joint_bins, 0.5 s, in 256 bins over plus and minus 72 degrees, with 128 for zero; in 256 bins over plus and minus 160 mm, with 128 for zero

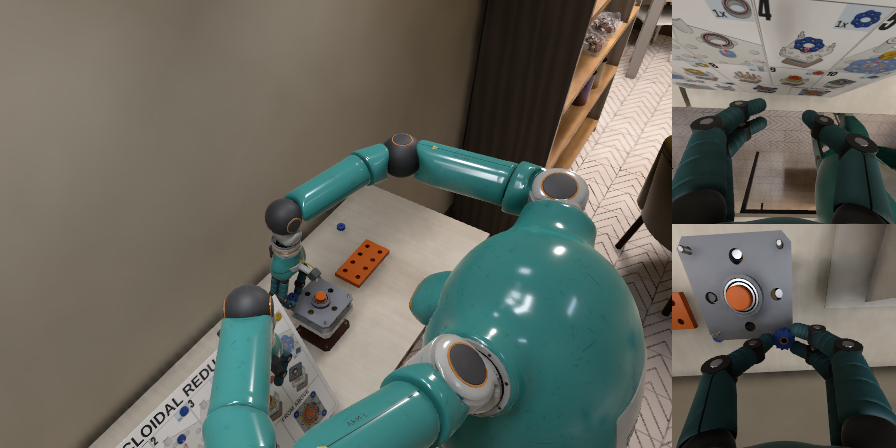R joints 101 20 -76 76 91 -87 -13, 457 83 141, 0 1 -100, 0 100 1, 16, tips 0 -19 145, 12 15 147, -12 14 147. L joints 125 103 -110 134 -74 79 -40, 313 322 218, -1 -1 -100, -1 -100 1, 39, tips 0 29 145, 12 -27 147, -12 -27 147. Torso joints 473. Base. Camera -83 642 1082, 43 -59 -69, -82 -58 -2

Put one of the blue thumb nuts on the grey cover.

128 128 127 129 126 129 129 4 128 128 128 128 128 128 128 128 128 128 128 128 128 128 128 128 79 128 128 128 128 128 128 128 128 128 128 128 128 128
